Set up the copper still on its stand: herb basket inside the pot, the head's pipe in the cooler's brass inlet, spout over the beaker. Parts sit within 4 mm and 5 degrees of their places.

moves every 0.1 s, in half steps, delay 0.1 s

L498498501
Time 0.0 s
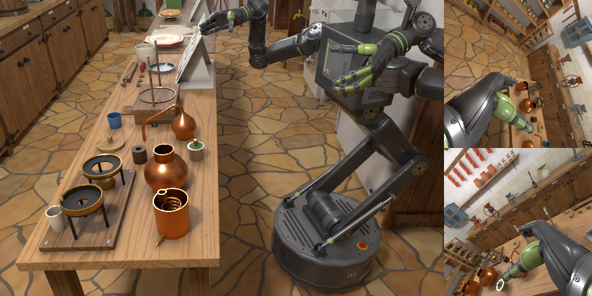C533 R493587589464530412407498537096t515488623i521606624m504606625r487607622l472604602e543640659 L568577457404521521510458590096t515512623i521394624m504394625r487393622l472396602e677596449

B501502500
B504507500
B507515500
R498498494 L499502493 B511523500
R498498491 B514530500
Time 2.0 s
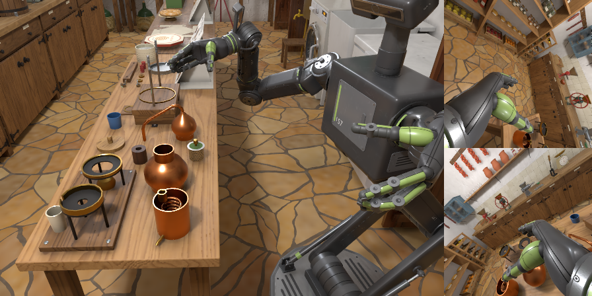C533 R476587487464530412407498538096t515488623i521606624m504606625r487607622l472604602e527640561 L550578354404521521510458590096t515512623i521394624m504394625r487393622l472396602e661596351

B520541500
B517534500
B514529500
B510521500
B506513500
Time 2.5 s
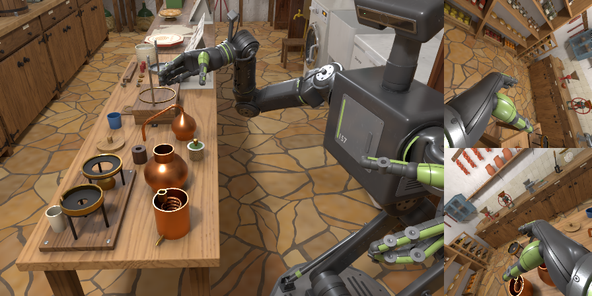C533 R472587464464530412407498538096t515488623i521606624m504606625r487607622l472604602e523640536 L546578332404521521510458590096t515512623i521394624m504394625r487393622l472396602e656596325

B503506500
hold
hold
hold
hold
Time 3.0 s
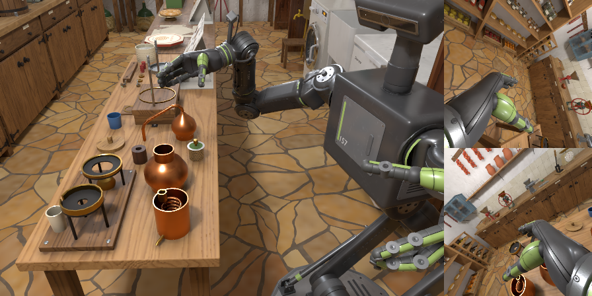C533 R472587464464530412407498538096t515488623i521606624m504606625r487607622l472604602e522640534 L546577332404521521511459590096t515512623i521394624m504394625r487393622l472396602e656596323

hold
hold
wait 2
R500500500
R495508491504494499500
R490522474513486497500
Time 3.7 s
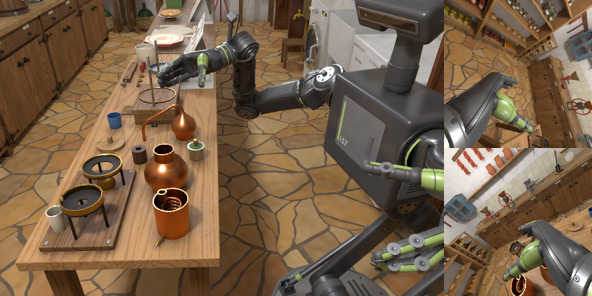C533 R472587463464530412407498538096t515488623i521606624m504606625r487607622l472604602e522640534 L546577331404521521510458590096t515512623i521394624m504394625r487393622l472396602e656596323

R484538455522476494500
R480554438529464496500e489488494
R479570428531456496500e489488494
R479584428533452495500e486486491
R480594429531450496500e485482492
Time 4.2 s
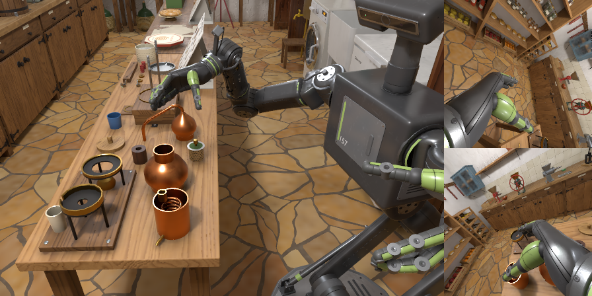C533 R468600450489550414401496511096t515488623i521606624m504606625r487607622l472604602e520637532 L546577331404521521510458590096t515512623i521394624m504394625r487393622l472396602e656596323

R480598438527450498500e485480492
R479596449521454500500e486482491
R478590463514462501500e488482492
R479580476511470501500e489482494
R478568487508478503500e492486494
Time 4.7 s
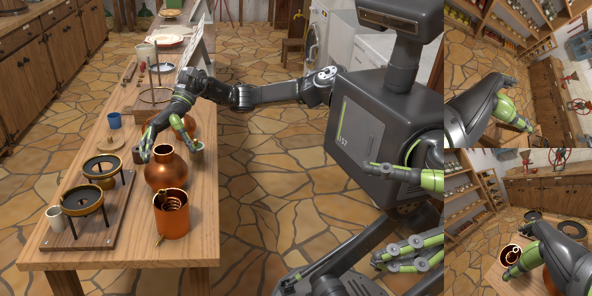C533 R464626434524568430405500468096t515488623i521606624m504606625r487607622l472604602e516633529 L546577331404521521510458590096t515512623i521394624m504394625r487393622l472396602e656596323

R482550495507486505500e493490495
R489532499504492502500e496494498
R496514501501496502500e499498498
R498502501
hold
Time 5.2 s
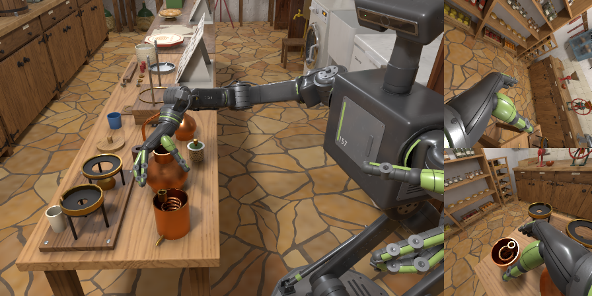C533 R460639433531572438410500456096t515488623i521606624m504606625r487607622l472604602e514630528 L546577331404521521510458590096t515512623i521394624m504394625r487393622l472396602e656596323

hold
hold
hold
hold
R501496504
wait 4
Rt500496499i500505498m500502499r500501500
Rt500488495i500514493m500509495r500506497l500502498
